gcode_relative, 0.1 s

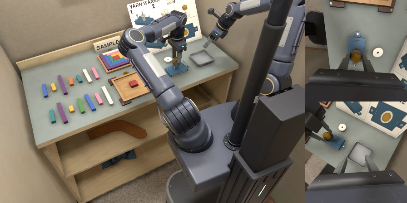R 497 -168 989, 36 31 -88, 64 -77 0, 56. L 507 7 936, 0 0 -100, 100 9 0, 39. Camera -449 482 1742, 65 -22 -73, -37 -93 -5

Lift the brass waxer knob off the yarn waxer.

T2 G91 G1 X0.0 Y-0.1 Z-0.8 A0.2 B-0.3 C-12.1 S39.1
